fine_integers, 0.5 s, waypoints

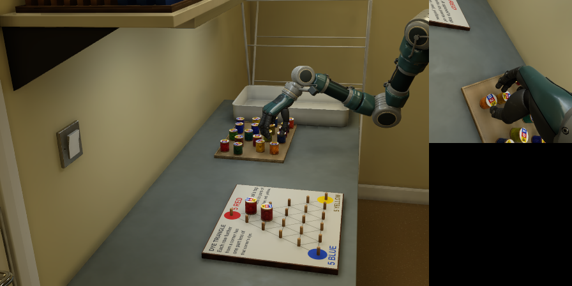R 302 -552 81, 5 -2 -100, 92 -38 5, 38, tips 15 21 124, 24 74 125, 6 74 125, -10 40 66, -21 40 59. Base. Camera 1589 512 708, -64 -68 -37, -72 69 -4
30216,-55191,8062,25678,17259,423,3827,1522,2059,12402,2394,7386,12540,599,7387,12520,-985,3998,6610,-2112,3957,5917,0,0,0

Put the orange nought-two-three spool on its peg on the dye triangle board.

30223,-55200,4508,25717,17273,440,3836,1544,2073,12402,2391,7337,12536,596,7393,12517,-990,3988,6605,-2084,3961,5927,10,8,0
